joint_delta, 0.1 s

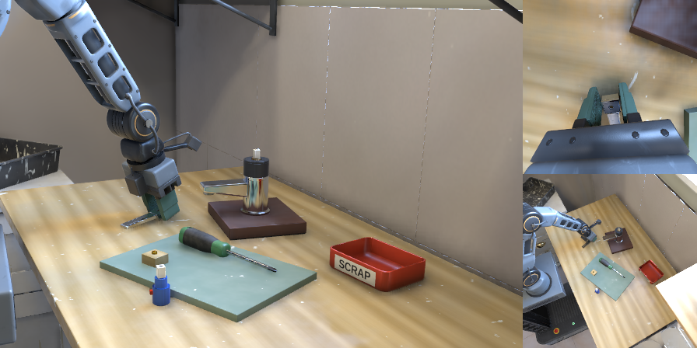R joints -24 24 122 0 14 -1, 464 180 869, 31 14 -94, 41 -91 0, 30. Torso joints 468. Camera 154 -977 1244, 39 89 -25, 92 -40 2

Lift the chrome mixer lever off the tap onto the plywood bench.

R500498505502488499510
